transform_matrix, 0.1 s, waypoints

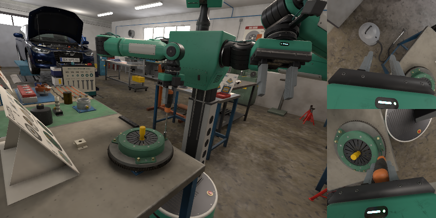R 389 71 246, 1 -1 -100, -96 27 -1, 29. L 502 456 384, 43 21 -88, 42 -91 0, 45. Base. Camera 948 489 445, -74 -59 -33, -64 76 9
right matrix: -0.269 -0.963 0.010 0.389 -0.963 0.269 -0.014 0.071 0.011 -0.014 -1.000 0.246; gripper: 0.029
left matrix: 0.795 0.424 0.433 0.502 0.370 -0.905 0.207 0.456 0.480 -0.004 -0.877 0.384; gripper: 0.045
base: 0.000 0.000 0.000

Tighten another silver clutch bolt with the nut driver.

right matrix: -0.283 -0.959 0.010 0.388 -0.959 0.282 -0.012 0.071 0.009 -0.013 -1.000 0.240; gripper: 0.000
left matrix: 0.795 0.424 0.433 0.502 0.370 -0.906 0.207 0.456 0.480 -0.004 -0.877 0.383
base: 0.000 0.000 0.001
